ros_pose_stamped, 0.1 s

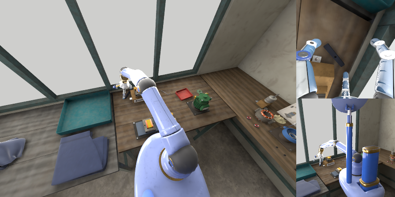R 674 303 46, 12 23 -97, 99 1 12, 135, tips 0 -75 147, 66 38 147, -65 38 147. Base. Camera 15 143 755, 61 -7 -79, -11 -99 0
pose: {position: {x: 0.6735, y: 0.3034, z: 0.0463}, orientation: {x: -0.691, y: -0.711, z: -0.123, w: 0.037}}
gripper: {position: 0.1352}
thumb: {thumb_x: 0.0000, thumb_y: -0.0750, thumb_z: 0.1466}
index: {index_x: 0.0659, index_y: 0.0377, index_z: 0.1467}
middle: {middle_x: -0.0655, middle_y: 0.0383, middle_z: 0.1467}
base: {forward: 0.0000, left: 0.0000, turn_left: 0.000}

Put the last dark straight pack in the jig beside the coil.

pose: {position: {x: 0.6726, y: 0.3026, z: 0.0290}, orientation: {x: -0.691, y: -0.711, z: -0.125, w: 0.035}}
gripper: {position: 0.1287}
thumb: {thumb_x: 0.0000, thumb_y: -0.0734, thumb_z: 0.1467}
index: {index_x: 0.0619, index_y: 0.0357, index_z: 0.1467}
middle: {middle_x: -0.0624, middle_y: 0.0357, middle_z: 0.1468}
